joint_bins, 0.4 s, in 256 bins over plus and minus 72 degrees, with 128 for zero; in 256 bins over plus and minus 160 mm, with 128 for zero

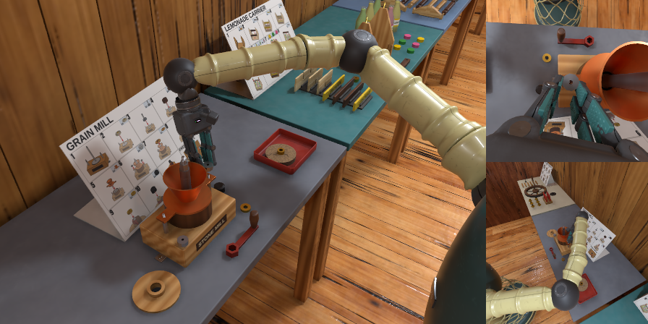R joints 109 40 75 84 -58 -94 -106, 792 -203 170, -26 17 -95, 53 85 0, 25. Torso joints 557. Base. Camera 398 615 903, 25 -73 -63, -95 -33 0

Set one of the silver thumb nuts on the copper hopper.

126 128 126 128 127 130 127 0 128 128 128 128
